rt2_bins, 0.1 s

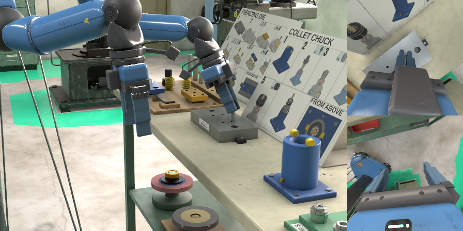R 574 -283 139, 13 -1 -99, 64 -76 9, 94. L 634 173 60, 45 -4 -89, -8 -100 0, 9. Base. Camera 1061 -1270 489, -37 88 -29, 92 38 0

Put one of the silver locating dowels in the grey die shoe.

0 128 128 128 128 128 128 0 128 128 126 128 128 128 255 128 128 128
